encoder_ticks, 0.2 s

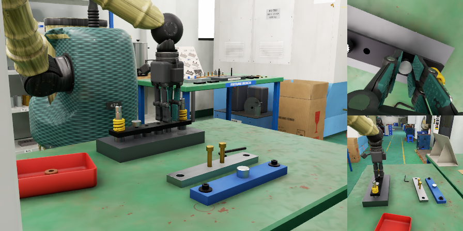R joints 141 24 49 120 -52 -60 60, 578 -20 936, 0 0 -100, -14 99 0, 21. Torso joints 476. Base. Camera 1378 -571 1125, -80 57 -19, 58 81 0
3656,2316,2609,3412,1459,1368,2733,21,476,0,0,2048

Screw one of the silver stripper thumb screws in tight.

3704,2272,2551,3413,1514,1418,3001,0,476,0,0,2048
